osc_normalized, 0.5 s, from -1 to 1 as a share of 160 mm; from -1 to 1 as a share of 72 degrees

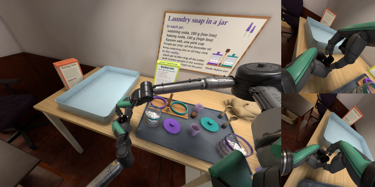R 461 -112 77, -1 0 -100, 78 62 -1, 33, tips 14 23 124, 24 71 126, 6 71 125, -10 40 66, -22 39 60. L 473 -124 33, 63 -68 -38, -73 -68 1, 0, tips 17 -37 122, 17 -52 122, 6 -46 61, -10 -43 56, -22 -41 51. Base. Head -24 33. Camera 136 -37 505, 69 -34 -64, -40 -91 5

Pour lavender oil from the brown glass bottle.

[0.003, -0.003, 0.004, 0.000, -0.008, -0.491, 0.31, 0.000, 0.000, 0.000, 0.000, 0.000, 0.000, 0.000, 0.000, 0.000, 0.000, 0.000, 0.000, 0.000, 0.000, 0.000, 0.000, 0.000, 0.000, 0.000, 0.000, 0.000, 1.00, 0.001, -0.005, -0.008, 0.004, -0.008, 0.001, 0.000, 0.000, 0.000, 0.000, 0.000, 0.000, 0.000, 0.000, 0.000, 0.000, 0.000, 0.000, 0.000, 0.000]
